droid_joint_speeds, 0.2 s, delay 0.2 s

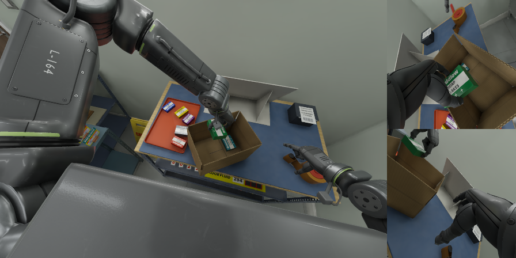R joints -52 46 37 143 63 -45 -9, 331 -302 1094, 23 11 -97, 88 41 26, 61, tips 12 -11 103, 13 89 103, 5 37 62, -8 34 55, -18 33 50. L joints 115 11 -128 114 85 -36 38, 398 -28 1103, -9 29 -95, -41 86 29, 34, tips 12 -7 104, 13 -70 105, 5 -38 53, -9 -35 47, -18 -35 43. Torso joints 904. Base. Head 12 60. Camera 118 12 1557, 49 10 -87, 20 -98 0

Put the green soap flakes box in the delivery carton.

[-0.01, 0.00, 0.01, 0.01, 0.00, 0.00, 0.00, 0.24, 0.000, 0.000, 0.000, 0.000, 0.000, 0.000, 0.000, 0.000, 0.000, 0.000, 0.000, 0.000, 0.000, 0.000, 0.000, -1.16, 0.11, 0.28, -0.33, -1.29, -0.56, 0.22, 0.77, 0.000, 0.000, 0.000, 0.000, 0.000, 0.000, 0.000, 0.000, 0.000, 0.000, 0.000, 0.000, 0.000, 0.000, 0.000, -0.001, 0.000, 0.000, 0.00, 0.00, 0.00]
